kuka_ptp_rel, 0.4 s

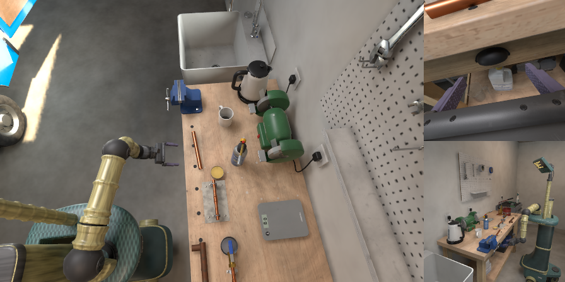R joints -78 84 7 82 -96 70 -16, 328 498 80, 91 0 -42, 0 -100 0, 110. Torso joints 775. Camera 464 19 1293, 6 41 -91, 99 -10 2

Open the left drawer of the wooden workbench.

PTP_REL {A1 0.44, A2 2.20, A3 -1.19, A4 -2.89, A5 -0.56, A6 -0.16, A7 -0.68}
